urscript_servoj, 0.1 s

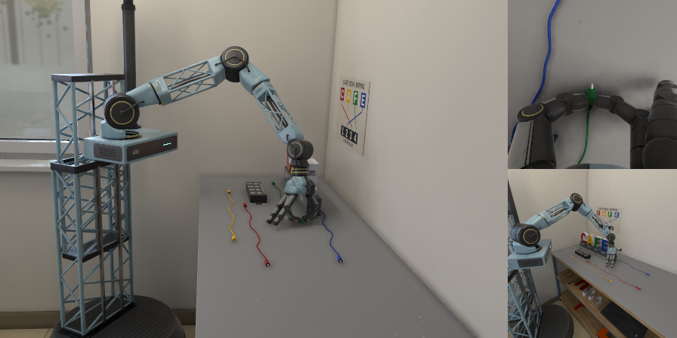R joints -44 63 -40 92 38 34 128, 786 161 10, 15 -21 -97, -72 -70 4, 6, tips 0 -18 156, 30 115 165, 0 11 159, -30 116 164. Torso joints 631. Base. Camera 1334 -1477 630, -41 88 -24, 90 43 4
servoj([-0.7738, 1.1049, -0.6898, 1.6105, 0.6592, 0.5904, 2.2360])
rq_move(245)
set_thumb([0.000, -0.018, 0.156])
set_index([0.030, 0.115, 0.165])
set_middle([0.000, 0.011, 0.159])
set_ring([-0.030, 0.116, 0.164])
set_torso([0.631])
set_base([0.000, 0.000, 0.0000])

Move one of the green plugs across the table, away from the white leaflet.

servoj([-0.7802, 1.0865, -0.7042, 1.6273, 0.6502, 0.5910, 2.2325])
rq_move(255)
set_thumb([0.000, -0.004, 0.149])
set_index([0.030, 0.109, 0.169])
set_middle([0.000, -0.010, 0.146])
set_ring([-0.030, 0.110, 0.169])
set_base([0.000, 0.000, -0.0002])
